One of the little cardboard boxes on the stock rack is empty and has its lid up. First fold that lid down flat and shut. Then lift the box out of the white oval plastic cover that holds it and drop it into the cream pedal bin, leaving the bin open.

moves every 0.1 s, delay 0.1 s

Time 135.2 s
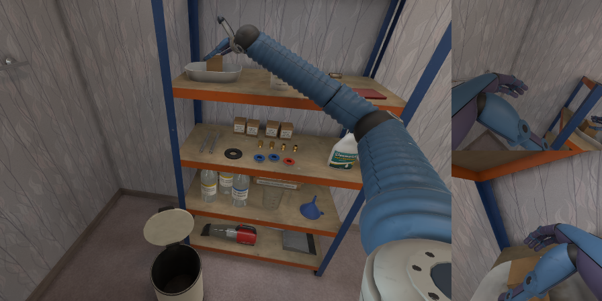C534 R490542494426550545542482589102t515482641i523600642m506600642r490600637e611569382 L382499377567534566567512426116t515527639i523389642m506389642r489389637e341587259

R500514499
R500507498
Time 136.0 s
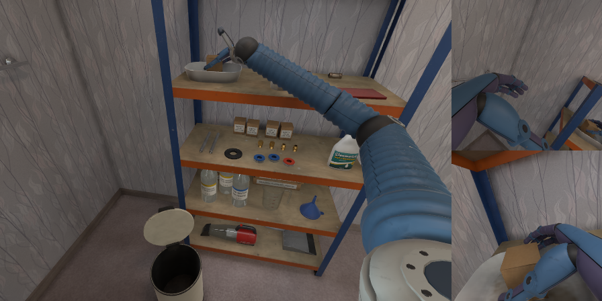C534 R490550494426550545542482589102t515482641i523600642m506600642r490600637e613571381 L382499377567534566567512426116t515527639i523389642m506389642r489389637e341587258

hold
R499497498
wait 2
Rt500502500i500499500m500499500r500498500
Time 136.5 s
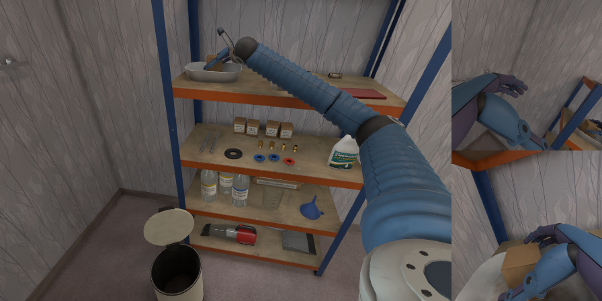C534 R489549494426550545542482589102t515482641i523600642m506600642r490600637e613571381 L382499377567534566567512426116t515527639i523389642m506389642r489389637e341587258

R500498498500499500500t500505501i500496500m500495500r500494500
Rt500506503i500492500m500492500r500491500
R500498499500500500500t500510501i500490500m500490500r500490500
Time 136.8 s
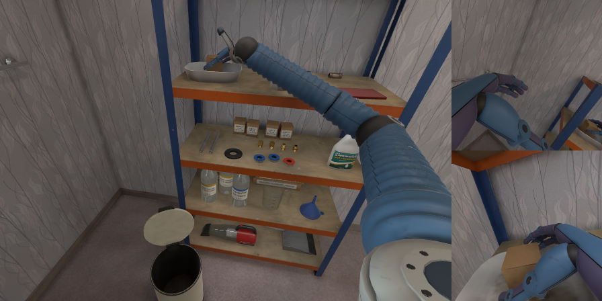C534 R489549494426550544541482589099t515485641i523598642m506598642r490598637e613571381 L382499377567534566567512426116t515527639i523389642m506389642r489389637e341587258

Rt500508499i500490500m500489500r500490500
R499497498t500504498i500490500m500489500r500490500
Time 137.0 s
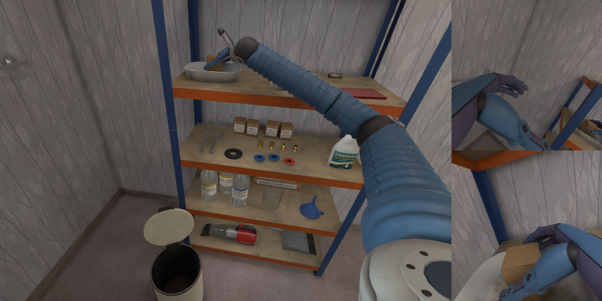C534 R490550494426550544541482589087t515490643i523592642m506592642r490591637e613571381 L382499377567534566567512426116t515527639i523389642m506389642r489389637e341587258

Rt500503500i500490500m500489500r500490500
Rt500508499i500489500m500490500r500489500
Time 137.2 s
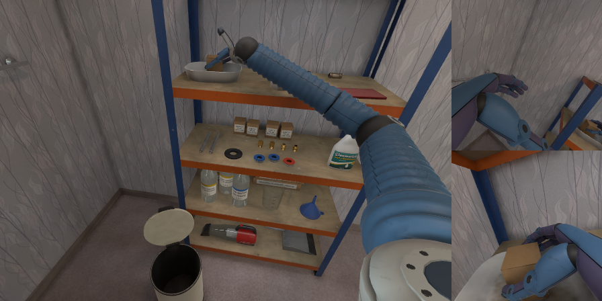C534 R489550494426550544541482589078t515492644i523585642m506585642r490584637e613571381 L382499377567534566567512426116t515527639i523389642m506389642r489389637e341587258

Rt500510500i500489500m500490500r500490500
Rt500495499i500495500m500499500r500501500
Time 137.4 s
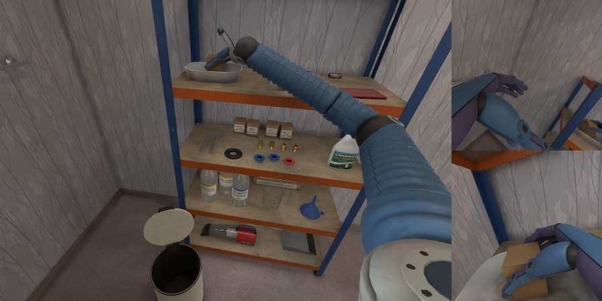C534 R489549494426550544541482589068t515495643i523578642m506578642r490579637e613571381 L382499377567534566567512426116t515527639i523389642m506389642r489389637e341587258

Rt500500501i500499499r500499500
Rt500506502i500499499m500500499
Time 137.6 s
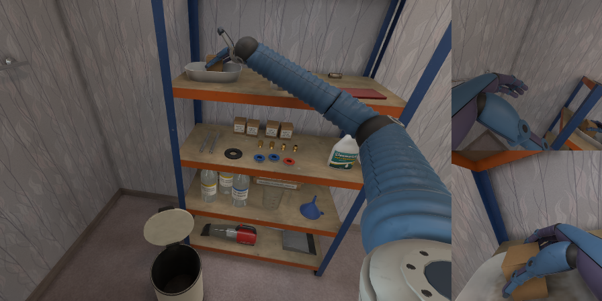C534 R489549494426550544541482589067t515493642i523575643m506575643r489578638e613571381 L382499377567534566567512426116t515527639i523389642m506389642r489389637e341587258

Rt500513503i500497499m500497499
Rt500510502
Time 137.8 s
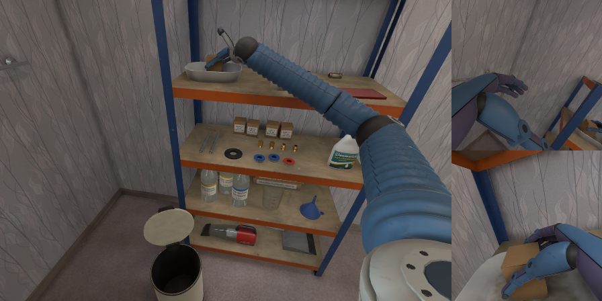C534 R489549494426550544541482589067t515494643i523575642m506576642r489578638e613571381 L382499377567534566567512426116t515527639i523389642m506389642r489389637e341587258

Rr500498499
Rt499506501i499495499r500497499
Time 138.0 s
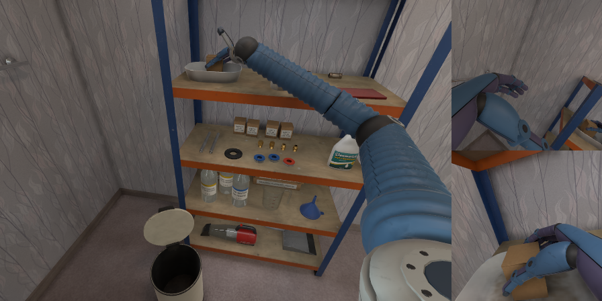C534 R489549494426550544541482589065t515496643i523575642m506576642r489578637e613571381 L382499377567534566567512426116t515527639i523389642m506389642r489389637e341587258

hold
Rr500498500
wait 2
R500493498
R500487498e497495502
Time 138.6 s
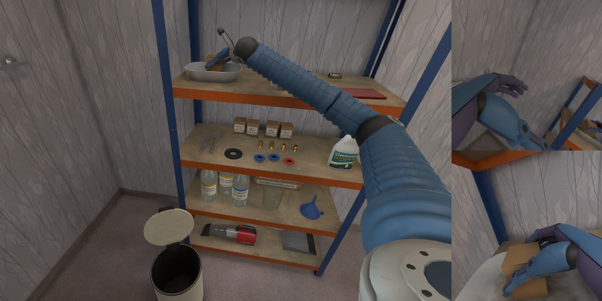C534 R489549494426550544541482589065t515496643i523575642m506576642r489578638e613571381 L382499377567534566567512426116t515527639i523389642m506389642r489389637e341587258

R500478498
R500469498
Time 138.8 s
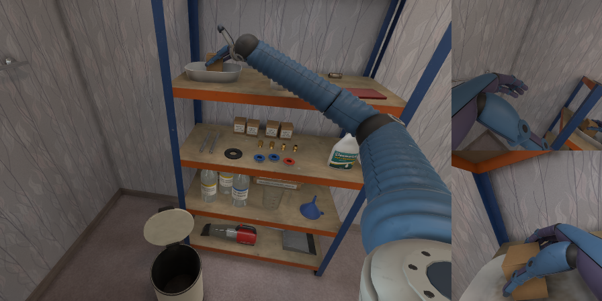C534 R489547494426550544541482589065t515496643i523575642m506576642r489578638e612570381 L382499377567534566567512426116t515527639i523389642m506389642r489389637e341587258

R499465495
R498465489
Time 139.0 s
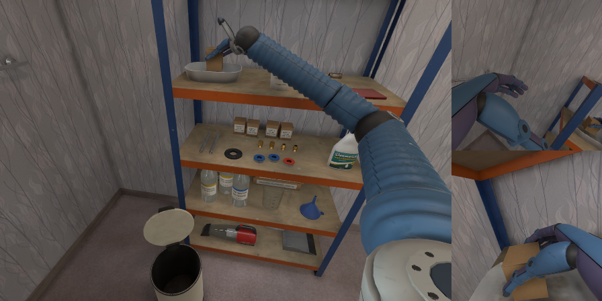C534 R489540494426550544541482589065t515496643i523575642m506576642r489578638e611568382 L382499377567534566567512426116t515527639i523389642m506389642r489389637e341587258

R495475474499498500500
R493487460499495500500e509495496
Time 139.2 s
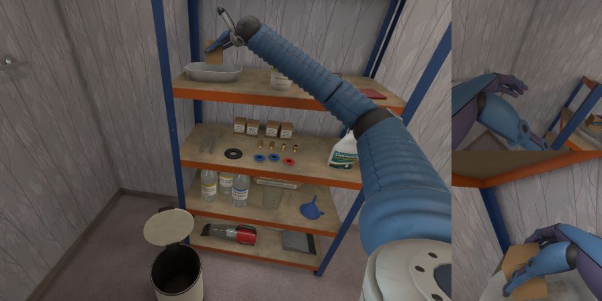C534 R489533491426550544541482589065t515496643i523575642m506576642r489578638e610566383 L382500377567534566567512426116t515527639i523389642m506389642r489389637e341588258

R492494451498494499500e516496492
R492496447498494499500e517496491
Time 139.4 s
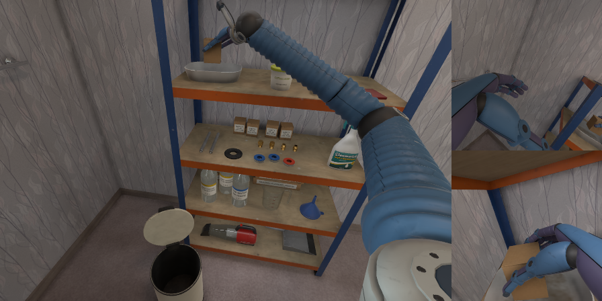C534 R487532482424551541538483591065t515496643i523575642m506576642r489578638e613565382 L382499376567534566567512426116t515527639i523389642m506389642r489389637e341587258

R490496445498493500500e516498491
R490498445498493500500
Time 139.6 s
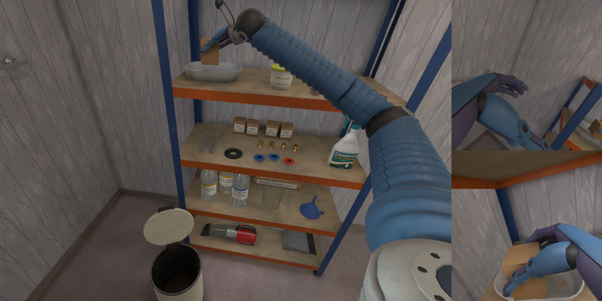C534 R486532470423552537534484593065t515496643i523575642m506576642r489578638e616564380 L382499376567534566567513426116t515527639i523389642m506389642r489389637e341587258

R490498446498493499500
R491498446498494499500
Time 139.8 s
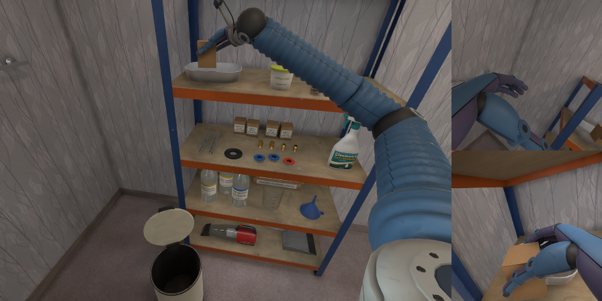C534 R483532459421552532529486595065t515496643i523575642m506576642r489578638e620564378 L382499377567534566567512426116t515527639i523389642m506389642r489389637e341587259

R490502446498494499500t501507502i500496500
R489507447498493499500
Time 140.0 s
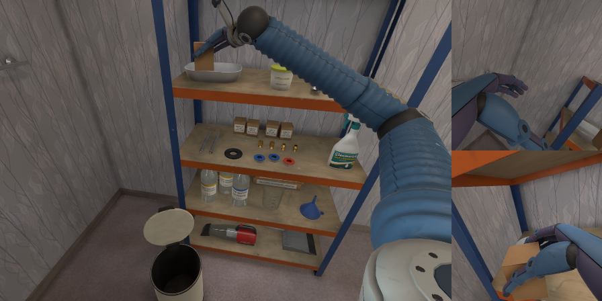C534 R481532447420553529525487596065t515496643i523575642m506576642r489578638e622563376 L382499377567534566567512426116t515527639i523389642m506389642r489389637e341587259

R488517452498493499500
R487528459497494499500e509503494
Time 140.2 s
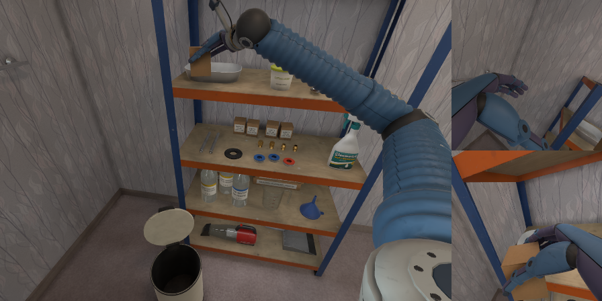C534 R479534436419554524521488597064t516497643i523575642m506576642r489578638e624563375 L382499377567534566567512426116t515527639i523389642m506389642r489389637e341587259

R488538468498494500500
R488544476498495500500
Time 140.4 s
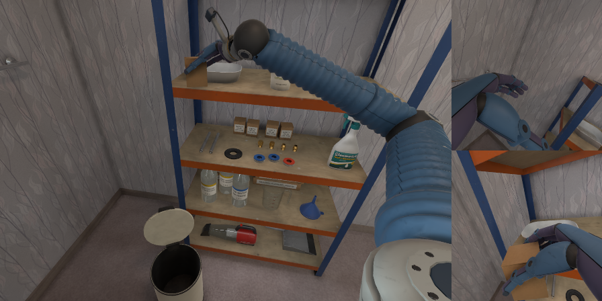C534 R476542428419555520517489598064t516497643i523575642m506576642r489578638e626564374 L382499377567534566567512426116t515527639i523389642m506389642r489389637e341587259

R488548480498496499500
R488549482499496499500t499505501
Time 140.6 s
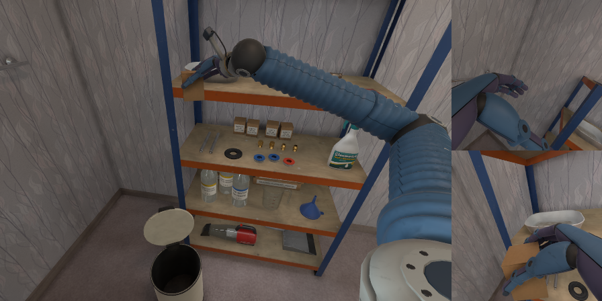C534 R474552423418555516513491599064t516497643i523575642m506576642r489578638e629566372 L382499377567534566567512426116t515527639i523389642m506389642r489389637e341587259

R489549483499496500500
R489549483498496500500e502511497
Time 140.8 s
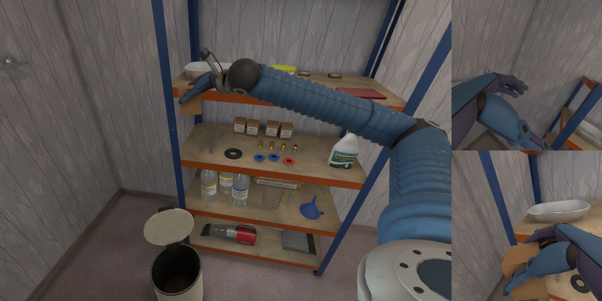C534 R471563420418555514511491599064t516496643i523575642m506576642r489578638e629568371 L382499377567534566567512426116t515527639i523389642m506389642r489389637e341587259

R489549483498496499500e499511499
R489549483499496499500e499515499
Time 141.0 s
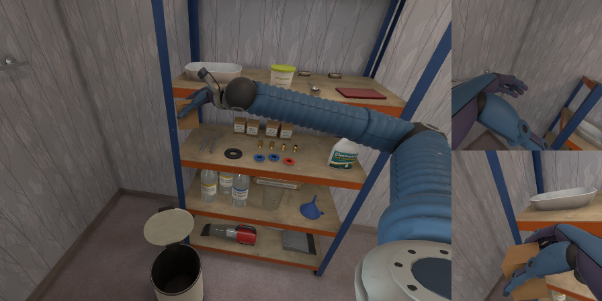C534 R469574416418556510508493599064t515496643i523575642m506576642r489578638e630571370 L382499377567534566567512426116t515527639i523389642m506389642r489389637e341587259

R488550483499496500500e497517500
R488548483499496500500
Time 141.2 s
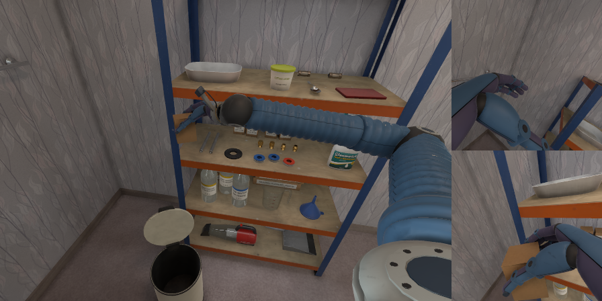C534 R467585413418556508505493600064t515496643i523575642m506576642r489578638e630574370 L382499377567534566567512426116t515527639i523389642m506389642r489389637e341588259

R489549483499496499500
R489549483499496499500
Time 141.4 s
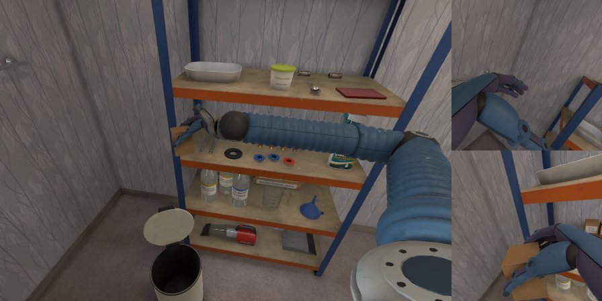C534 R464596409417556505502494600064t515496643i523575642m506576642r489578638e630577370 L382499377567534566567512426116t515527639i523389642m506389642r489389637e341587259

R489549483499496500500
R489549484499497500500e491522501
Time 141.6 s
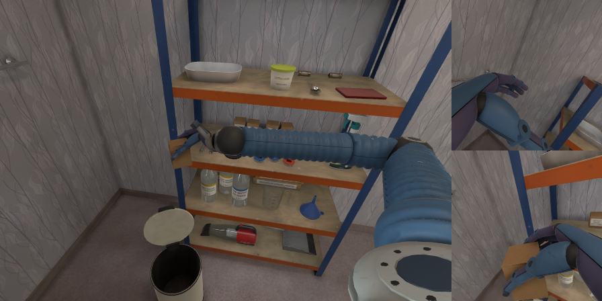C534 R462607406418557502499495600064t515496643i523575642m506576642r489578638e628581370 L382499377567534566567512426116t515527639i523389642m506389642r489389637e341587259

R489549485499497500500e490522501
R490550485499496499500e490523500
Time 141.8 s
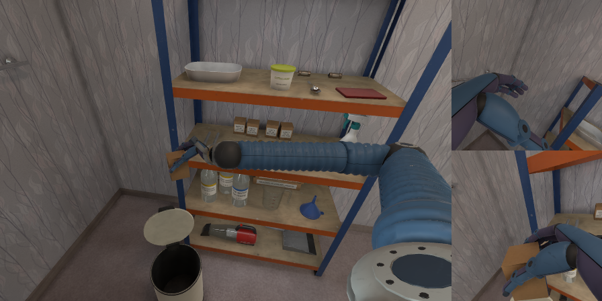C534 R459618403417556500496496600064t515496643i523575642m506576642r489578638e627586370 L382499377567534566567512426116t515527639i523389642m506389642r489389637e341587259

R491551486498496499500e491525498
R492551486498496500500e490526497
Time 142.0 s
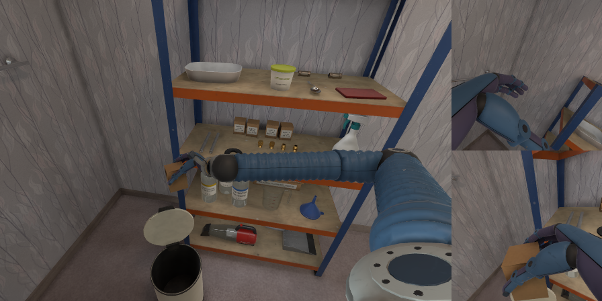C534 R458629400418557496493497600064t515496643i523575642m506576642r489578638e625591370 L382499377567534566567512426116t515527639i523389642m506389642r489389637e341587259

R492550488499496500500e490526497
R492551488499495499500e489527497
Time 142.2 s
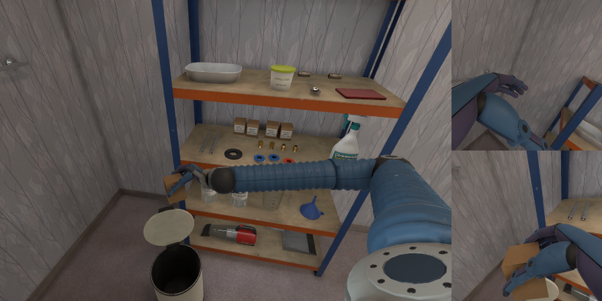C534 R456641397418557493490498600064t515496643i523575642m506576642r489578638e623596369 L382500377567534566567512426116t515527639i523389642m506389642r489389637e341587259

R493552490499496499500e489528495
R494552490e489530493
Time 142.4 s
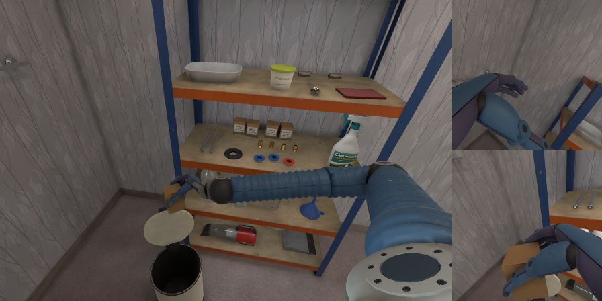C534 R454652394419557489487499599064t515496643i523575642m506576642r489578638e622601368 L382499377567534566567512426116t515527639i523389642m506389642r489389637e341587259

R495551491500499500500e489531492
R496552491e489533490
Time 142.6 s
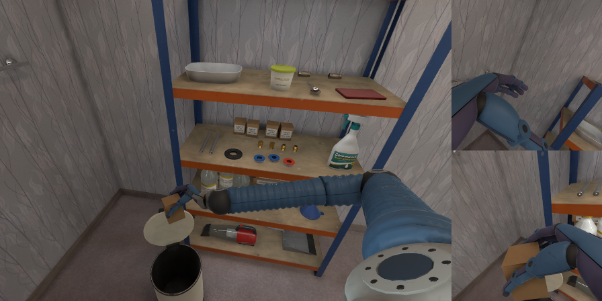C534 R453664393419557488485499599064t515496643i523575642m506576642r489578638e620608367 L382500377567534566567512426116t515527639i523389642m506389642r489389637e341588259

R496552492e488534488
R496551494500500500500e488534487
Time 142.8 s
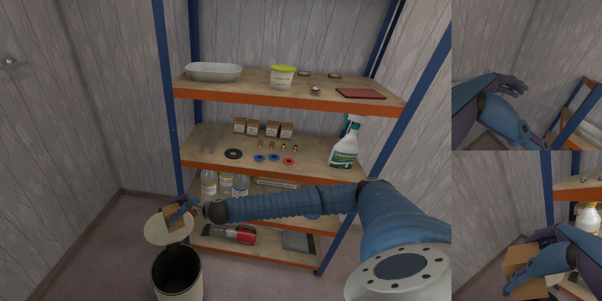C534 R452675391419557488485499599064t515496643i523575642m506576642r489578638e618614364 L382499377567534566567512426116t515527639i523389642m506389642r489389637e341587259

R497552495e487534485
R498553495e487534484
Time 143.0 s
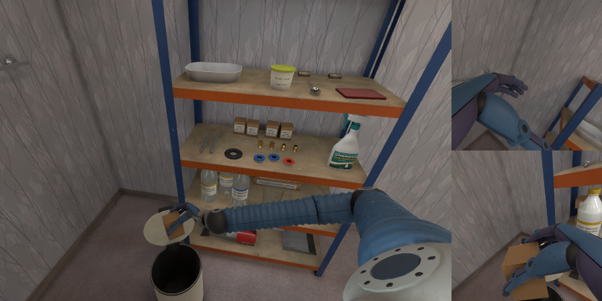C534 R451687390419557488485500599064t515496643i523575642m506576642r489578638e615621362 L382499377567534566567512426116t515527639i523389642m506389642r489389637e341587259

R498552496500500500500e487533483
R498553497e486534481
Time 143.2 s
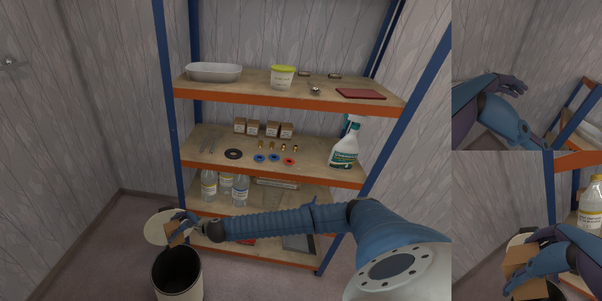C534 R451698389419557487484500599064t515496643i523575642m506576642r489578638e613628358 L382499377567534566567512426116t515527639i523389642m506389642r489389637e341587259

R499552498500500500500e485534479
R500552498e485534477
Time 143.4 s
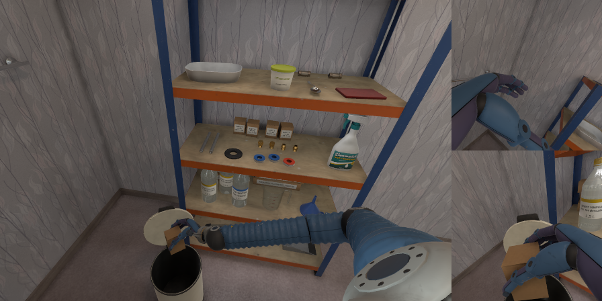C534 R451710389419557487484500599064t515496643i523575642m506576642r489578638e610635354 L382499377567534566567512426116t515527639i523389642m506389642r489389637e341587259

R501552499500499499500
R500551499
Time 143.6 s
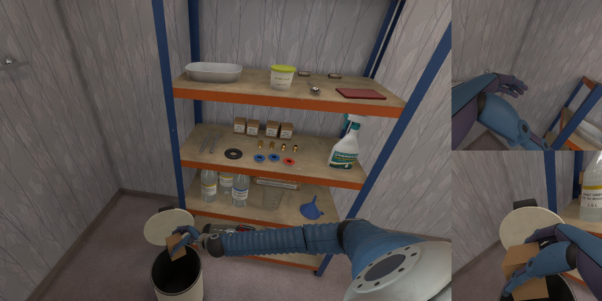C534 R451722388419557486483500599064t515496643i523575642m506576642r489578638e608642349 L382499377567534566567512426116t515527639i523389642m506389642r489389637e341587259

R500545499e483539464
R500537498e484534465
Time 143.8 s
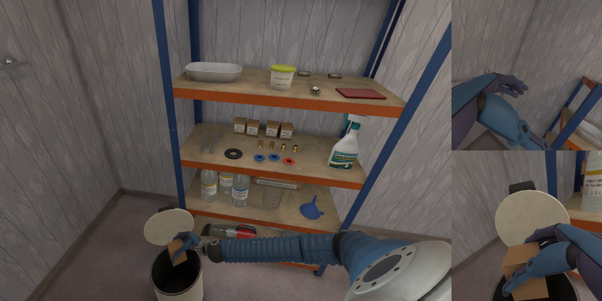C534 R451733389420557485482501598064t515496643i523575642m506576642r489578638e604649344 L382499377567534566567512426116t515527639i523389642m506389642r489389637e342587259

R501526499e487522477
R500515500e490512488
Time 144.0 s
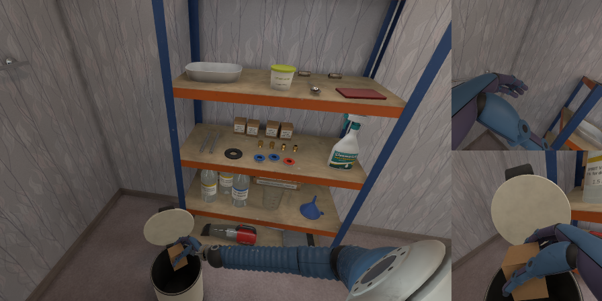C534 R451741388420558485482501598064t515496643i523575642m506576642r489578638e602657336 L382499377567534566567512426116t515527639i523389642m506389642r489389637e342587259

R501507499e494507495
Re497503498
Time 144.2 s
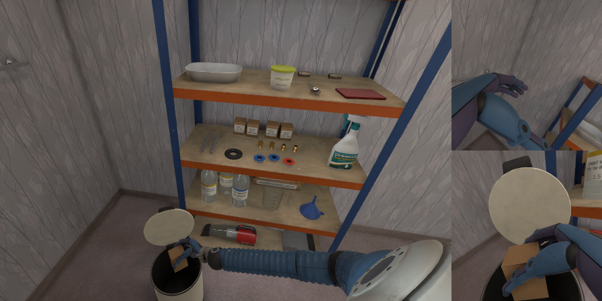C534 R451744388419558486483501598064t515496643i523575642m506576642r489578638e600659333 L382500377567534566567512426116t515527639i523389642m506389642r489389637e342587259

hold
hold
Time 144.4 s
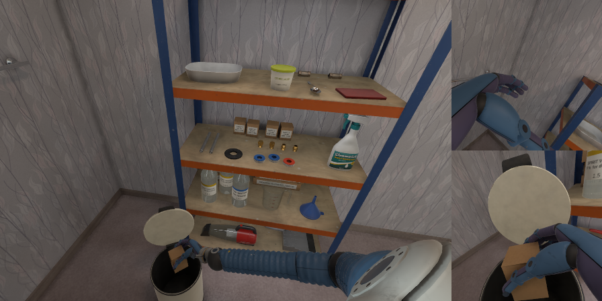C534 R451744388420558486483501599064t515496643i523575642m506576642r489578638e600660333 L382500377567534566567512426116t515527639i523389642m506389642r489389637e342587259

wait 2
R500498501
hold
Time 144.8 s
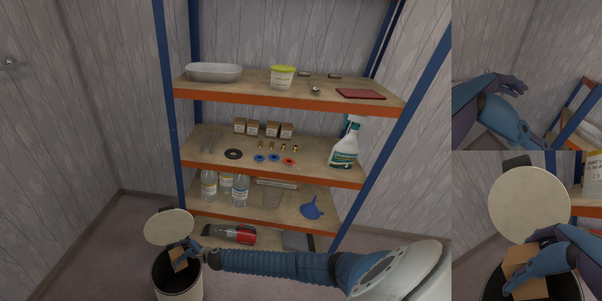C534 R451744388420558486483500599064t515496643i523575642m506576642r489578638e600660333 L382500377567534566567512426116t515527639i523389642m506389642r489389637e342587259

R500498501
hold
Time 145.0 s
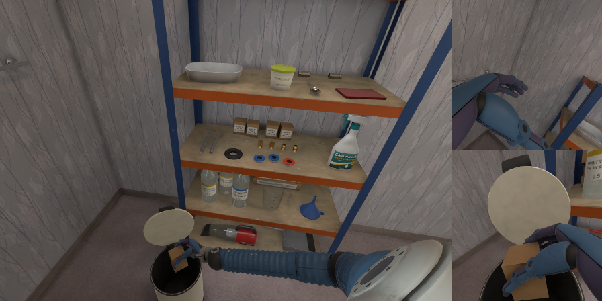C534 R451744389420558486483500599064t515496643i523575642m506576642r489578638e599660333 L382500377567534566567512426116t515527639i523389642m506389642r489389637e342587259

hold
hold
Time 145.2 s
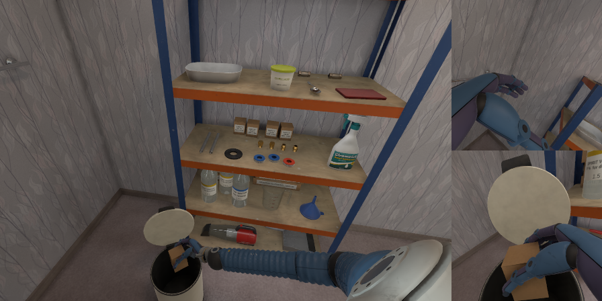C534 R451744389420558486483500599064t515496643i523575642m506576642r489578638e599660333 L382500377567534566567512426116t515527639i523389642m506389642r489389637e342587259

R500497499t500503500i500498500m500499500r500499500
R500496499t500501500i500499500m500499500r500499500
Rt500498502i500501500m500501500r500501500
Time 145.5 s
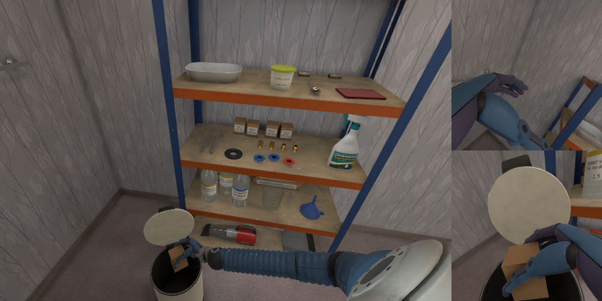C534 R451744389420558486483500599066t515495643i523576643m506576642r489578638e600660333 L382500377567534566567512426116t515527639i523389642m506389642r489389637e342587259

R500497500t500499503
R500496499t500499500i500502500m500502500r500502500
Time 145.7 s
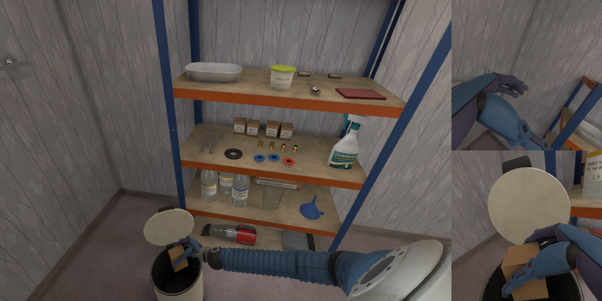C534 R451743389420558486483500599066t515495644i523576643m506577642r489579638e600659333 L382500377567534566567512426116t515527639i523389642m506389642r489389637e342587259

R500495499t500495498i500504500m500504500r500504500
R500493499t500491497i500510500m500511500r500511500
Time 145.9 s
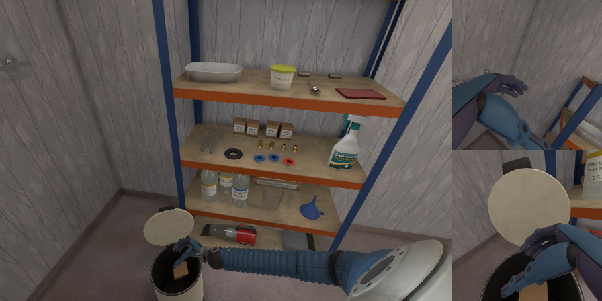C534 R451743389420558486483500599069t515493644i523577643m506578642r489580638e600659334 L382500377567534566567512426116t515527639i523389642m506389642r489389637e342587259

R500489499t500487498i500516500m500516500r500515500
R500481499t500487497i500517500m500516500r500515500
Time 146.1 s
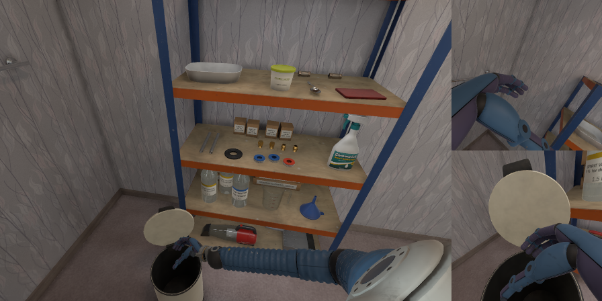C534 R451741389420558486483500599082t515488643i523584643m506585642r489587638e600659334 L382500377567534566567512426116t515527639i523389642m506389642r489389637e342587259

R500472500t500488497i500515500m500514500r500512499e508482519
R500462501t500492497i500512500m500511500r500511499e511475525
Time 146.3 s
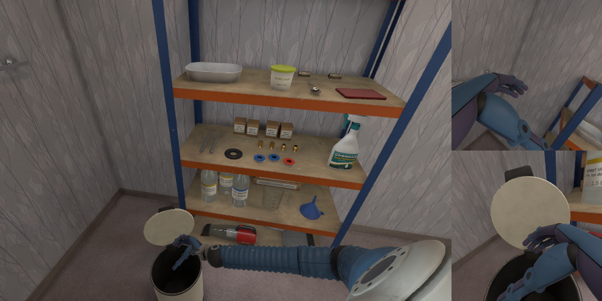C534 R451737389420558486483500599102t515479641i523596643m506596642r489597638e602657336 L382500377567534566567512426116t515527639i523389642m506389642r489389637e342587259

R500456500i500511499m500511499r500510500e512472527
R500453499i500509499m500509499r500509500e512471526
